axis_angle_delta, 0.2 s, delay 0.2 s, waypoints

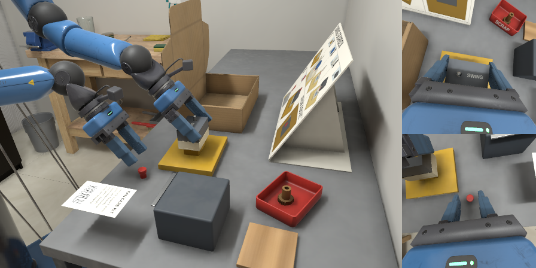R 387 -305 66, 50 -33 -80, -54 -84 0, 42. L 557 -276 87, 56 -38 -74, -56 -83 0, 87. Base. Camera 376 -939 447, 23 84 -48, 95 -30 -6

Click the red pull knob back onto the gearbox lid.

right position: 1.0 -0.6 -3.9
left position: 0.0 0.0 -0.7; rotation: -0.39 0.54 0.74 0.7; gripper: 7.7
base: 0.0 0.0 0.0
